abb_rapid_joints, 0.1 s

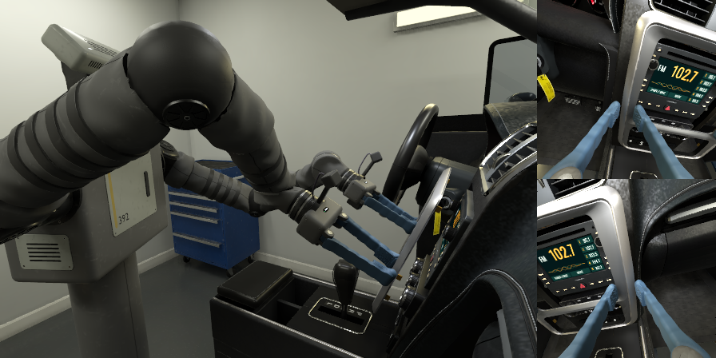R joints 116 16 -124 113 -162 104 101, 627 -119 1060, 80 -33 -51, -44 -89 -12, 34. L joints 53 27 -39 96 -157 72 1, 736 90 1063, 74 -45 -49, -46 -88 12, 26. Camera 485 -606 1312, -12 98 -19, 99 11 -4
T_ROB_R: MoveAbsJ [116.3,16.0,-124.5,112.9,-162.4,104.2,101.1], vmax, fine, tool0;
T_ROB_R: g_MoveTo 33.8;
T_ROB_L: MoveAbsJ [52.9,27.4,-38.9,96.4,-156.8,71.7,0.7], vmax, fine, tool0;
T_ROB_L: g_MoveTo 26.2;

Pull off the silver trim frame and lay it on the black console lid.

T_ROB_R: MoveAbsJ [120.3,20.4,-117.8,114.0,-151.7,102.0,93.3], vmax, fine, tool0;
T_ROB_R: g_MoveTo 0.0;
T_ROB_L: MoveAbsJ [63.2,31.7,-45.9,100.0,-155.5,83.7,6.2], vmax, fine, tool0;
T_ROB_L: g_MoveTo 0.0;
